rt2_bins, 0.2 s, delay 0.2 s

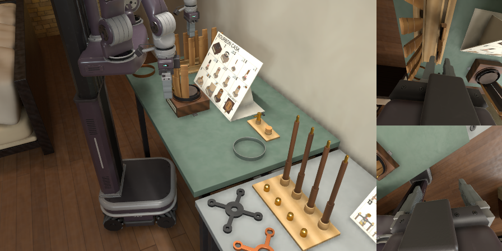R 249 -401 1109, 0 0 -100, 0 -100 0, 94. L 364 345 1010, -1 0 -100, 31 -95 0, 24. Base. Camera 299 -1392 1684, 1 80 -60, 100 -4 -4

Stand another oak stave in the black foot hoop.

0 128 128 128 128 128 128 0 128 127 121 128 127 128 190 128 128 128
